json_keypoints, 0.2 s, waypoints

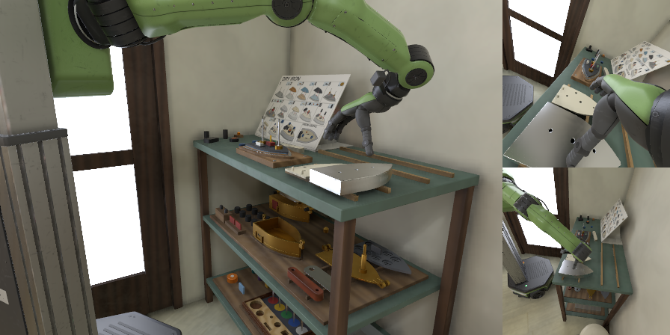R 332 -585 894, -7 19 -98, 62 78 10, 96, tips 15 -28 113, 21 119 116, 4 120 117, -12 119 114. Base. Camera -463 -730 1050, 86 43 -26, 45 -89 -1
{"arm": {"points": [341.1, -607.5, 1011.6, 296.6, -630.5, 888.1, 368.1, -539.9, 900.0], "thumb": [15.3, -28.2, 113.1], "index": [21.0, 119.4, 115.6], "middle": [4.1, 119.6, 117.1], "ring": [-12.0, 118.7, 113.9]}, "base": [0.0, 0.0, 0.000]}

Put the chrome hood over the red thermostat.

{"arm": {"points": [314.9, -624.2, 999.2, 277.7, -655.8, 875.1, 346.4, -562.9, 885.1], "thumb": [15.3, -27.2, 114.1], "index": [21.0, 118.2, 116.9], "middle": [4.1, 118.2, 117.5], "ring": [-12.1, 118.4, 114.0]}}
